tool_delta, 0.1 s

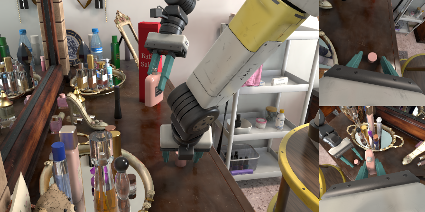R -8 268 762, -26 82 -52, -89 0 45, 25. L 61 422 649, -1 80 60, 100 0 1, 65. Camera 1305, 0 40 92, 100 -1 0

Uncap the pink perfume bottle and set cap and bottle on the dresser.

R491501504498500503475 L501500490
